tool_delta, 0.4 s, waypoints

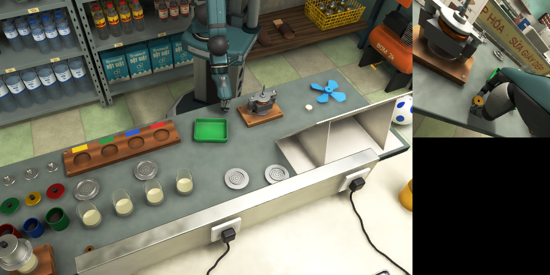R 70 969 912, 0 100 0, 12 0 -99, 10, tips 15 29 124, 15 65 125, 7 44 64. Base. Camera 1784, 0 79 62, 100 0 0

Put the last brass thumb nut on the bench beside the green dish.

R499500500500500499510t500493500i500507500m500499504
